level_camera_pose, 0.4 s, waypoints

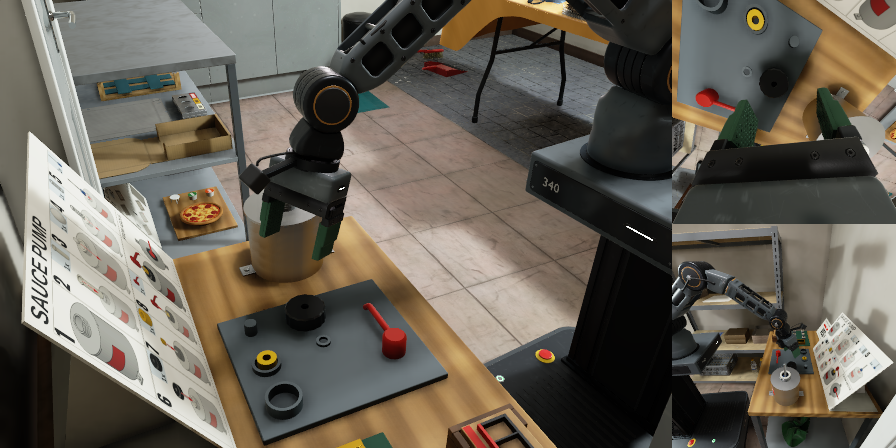R -60 434 655, -23 96 -18, -86 -11 50, 74. Camera 577, -1 54 84, 100 2 0
R485609414477596482414489550074

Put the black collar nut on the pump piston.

R486629411500600500404500527074
